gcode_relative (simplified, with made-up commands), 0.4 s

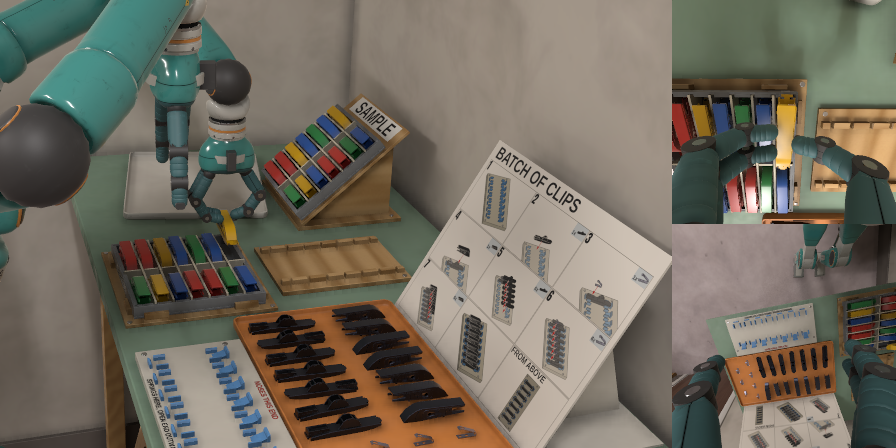R 382 -256 1112, 0 0 -100, 0 100 0, 126, tips 0 -75 146, 12 74 147, -12 74 147. L 488 155 870, 0 0 -100, 100 9 0, 13, tips 0 16 130, 12 -14 131, -12 -14 131. Base. Camera 313 -1398 1545, 21 89 -40, 98 -20 5

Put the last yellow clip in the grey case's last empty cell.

T2 G91 G1 X-0.6 Y-6.0 Z-8.2 A-0.5 B0.2 C1.4 S0.0
T2 M100 (thumb) 0.0 -2.9 -2.7
T2 M100 (index) 0.0 2.1 -1.0
T2 M100 (middle) 0.0 2.2 -1.8
